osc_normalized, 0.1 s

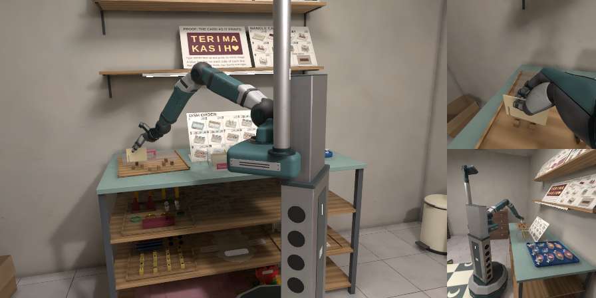R 828 -65 112, 55 42 -72, 67 -74 8, 0, tips 15 39 123, 20 51 124, 2 51 125. Base. Camera -367 1145 466, 47 -86 -22, -88 -47 -3

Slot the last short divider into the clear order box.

[-0.010, -0.011, 0.118, -0.003, -0.001, -0.005, 1.00, 0.000, 0.000, 0.000, 0.000, 0.000, 0.000, 0.000, 0.000, 0.000, 0.000, 0.000, 0.000]
